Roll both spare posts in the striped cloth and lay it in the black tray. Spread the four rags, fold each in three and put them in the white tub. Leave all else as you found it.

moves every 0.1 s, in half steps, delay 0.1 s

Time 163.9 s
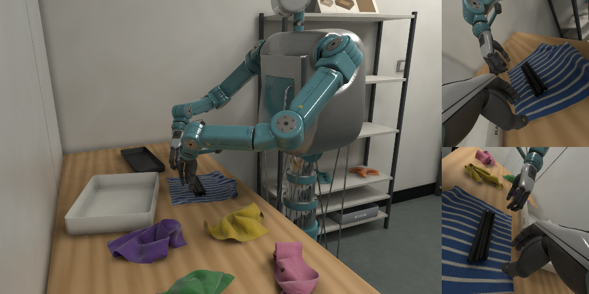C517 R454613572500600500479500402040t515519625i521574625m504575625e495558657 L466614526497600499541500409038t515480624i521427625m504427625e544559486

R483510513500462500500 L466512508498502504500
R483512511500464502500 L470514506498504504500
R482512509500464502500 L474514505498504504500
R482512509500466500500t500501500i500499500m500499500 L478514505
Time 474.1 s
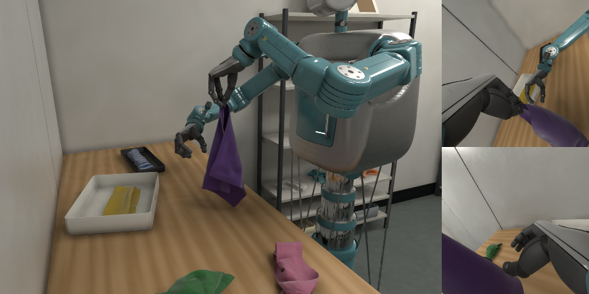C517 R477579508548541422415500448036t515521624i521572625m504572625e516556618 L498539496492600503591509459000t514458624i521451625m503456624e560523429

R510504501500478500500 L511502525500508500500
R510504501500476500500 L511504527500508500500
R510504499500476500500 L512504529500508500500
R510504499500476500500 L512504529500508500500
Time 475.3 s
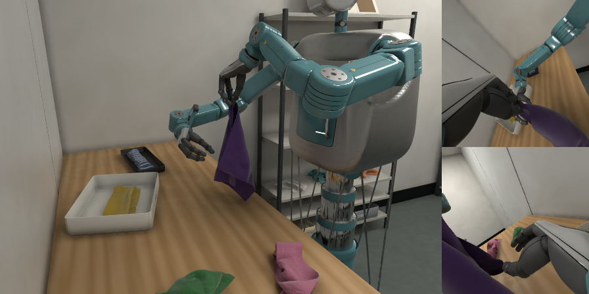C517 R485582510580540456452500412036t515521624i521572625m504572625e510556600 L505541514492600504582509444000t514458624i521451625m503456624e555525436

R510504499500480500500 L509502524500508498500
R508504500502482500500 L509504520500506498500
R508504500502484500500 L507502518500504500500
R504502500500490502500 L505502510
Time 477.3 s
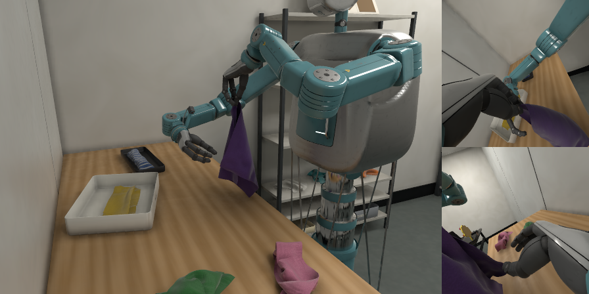C517 R488583511587540472469500405036t515521624i521572625m504572625e507553590 L508542520493600505579508439000t514458624i521451625m503456624e553525439

hold
hold
hold
hold
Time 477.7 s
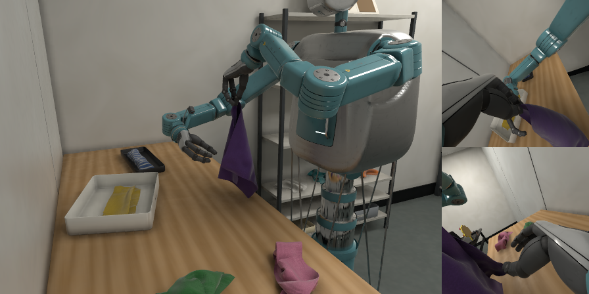C517 R488583511587540472469500405036t515521624i521572625m504572625e507553590 L508542520493600505579508439000t514458624i521451625m503456624e553525439

hold
hold
hold
hold
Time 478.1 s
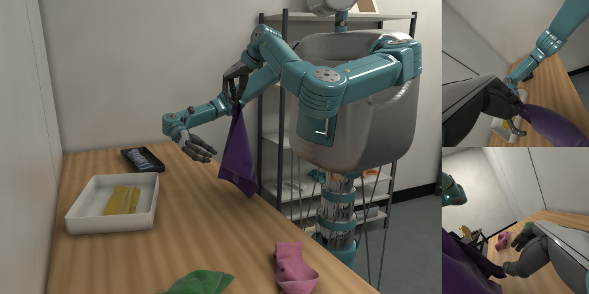C517 R488583511587540472469500405036t515521624i521572625m504572625e507553590 L508542520493600505579508439000t514458624i521451625m503456624e553525439

hold
hold
hold
hold
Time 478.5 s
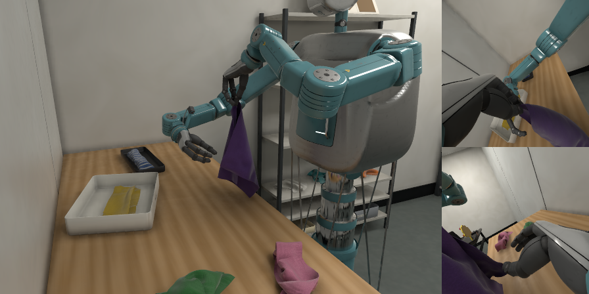C517 R488583511587540472469500405036t515521624i521572625m504572625e507553590 L508542520493600505579508439000t514458624i521451625m503456624e553525439

hold
hold
hold
hold
hold
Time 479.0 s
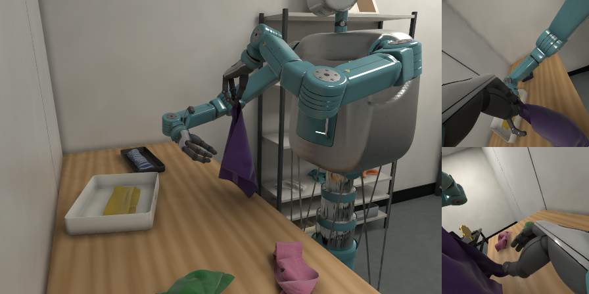C517 R488583511587540472469500405036t515521624i521572625m504572625e507553590 L508542520493600505579508439000t514458624i521451625m503456624e553525439

hold
R508502502500498500500
R518502503500496500500
R524504503500494500500
R526506501500492500500e502502508
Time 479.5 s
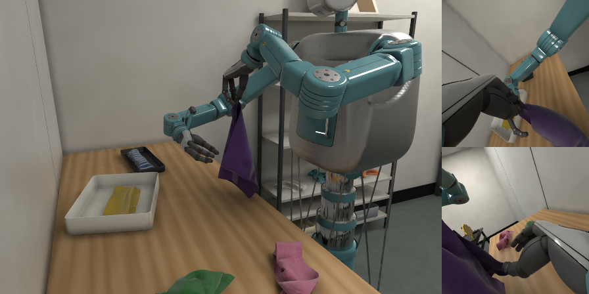C517 R490583511588541474471500404036t515521624i521572625m504572625e508554591 L508542520493600505579508439000t514458624i521451625m503456624e553525439

R526508499
R526510497
R528512497
R526510497
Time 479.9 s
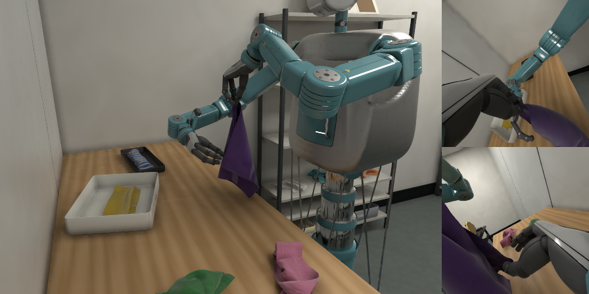C517 R496585511588541476474500403036t515521624i521572625m504572625e509556594 L508542520493600505579508439000t514458624i521451625m503456624e553525439

R524510495
R520510493
R512508495
hold
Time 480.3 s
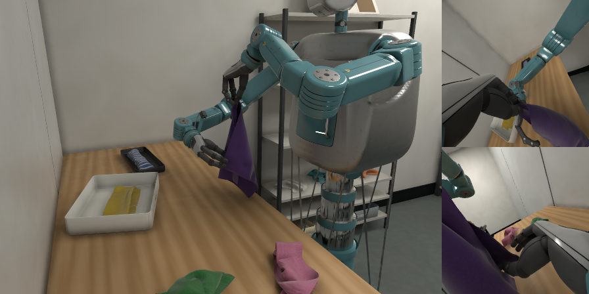C517 R500587510588541476474500403036t515521624i521572625m504572625e511558596 L508542520493600505579508439000t514458624i521451625m503456624e553525439

hold
Rt500502500i500499500m500498500
Rt500503500m500499500
Rt501508499i500496499m500498499
Rt500501500i500501500m500499500
Rt500504500i500498500m500498500
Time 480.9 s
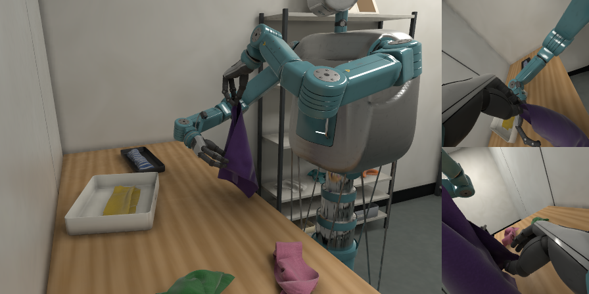C517 R500587510588541476474500403029t516526624i521569624m504570625e511558596 L508542520493600505579508439000t514458624i521451625m503456624e553525439

Rt499499501i500501501m500499501
R500500502t500502500i500499500
Rt501509498i500495499m500497499
Rt500501500i500501500m500499500
Ri500500501m500498500
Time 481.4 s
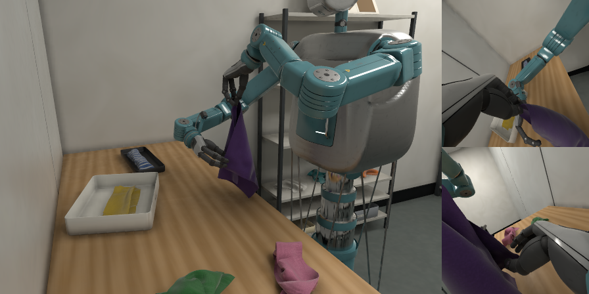C517 R500587510588541476474500403022t516530623i521567624m504568625e511558596 L508542520493600505579508439000t514458624i521451625m503456624e553525439

Rt499497501i500502501m500500501
Rt500503499i500497499m500498499
Rt500499500i500499500m500499500
Rt500503499i500497499m500498499
R500500502t500499501i500500501m500499501
Rt500499500m500499500
Rt500507498i500496499m500497499
Rt500500501i500498500m500499500
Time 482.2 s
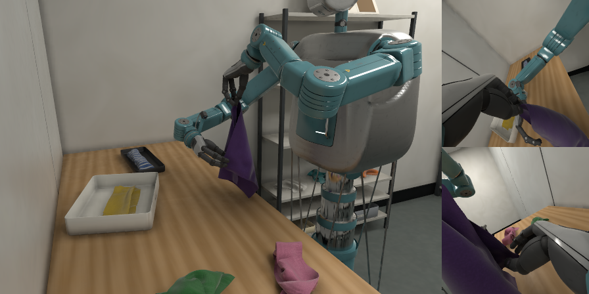C517 R500587510588541476474500403022t515530624i521567625m504566625e511558596 L508542520493600505579508439000t514458624i521451625m503456624e553525439

Rt500502500i500497500m500499500
Rt501506499i500495499m500498500
Rt500499500i501500500m500499500
Rt500499500i500499500m500498500
